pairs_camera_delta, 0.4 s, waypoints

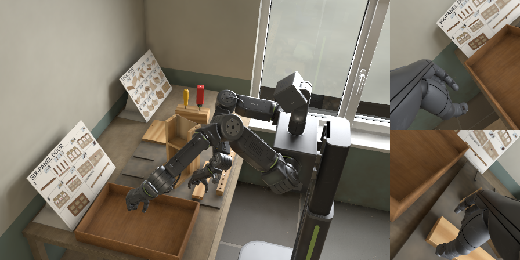R 13 266 1774, -2 81 58, -96 -17 21, 42, tips 13 2 104, 13 77 106, 5 36 63, -9 34 56, -18 33 50. L -197 274 1364, -1 81 58, 96 18 -22, 14, tips 13 -21 104, 13 -58 105, 5 -37 62, -8 -34 56, -18 -32 50. Base. Camera 2134, 2 -81 -58

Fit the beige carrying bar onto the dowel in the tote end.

R: position x=+0 y=+29 z=+21 grip=+1 thumb thumb_x=+0 thumb_y=+0 thumb_z=+0 index index_x=+0 index_y=+0 index_z=+0 middle middle_x=+0 middle_y=+0 middle_z=+0 ring ring_x=+0 ring_y=+0 ring_z=+1 little little_x=+0 little_y=+0 little_z=+0 | L: position x=+0 y=+0 z=+0 rotation rx=-0.1 ry=+0.0 rz=+0.0 grip=-1 thumb thumb_x=+0 thumb_y=+0 thumb_z=+0 index index_x=-1 index_y=+0 index_z=+0 middle middle_x=+0 middle_y=+0 middle_z=+0 ring ring_x=+0 ring_y=+0 ring_z=+0 little little_x=+0 little_y=+0 little_z=+0 | base forward=+0 left=+0 turn_left=+0.0
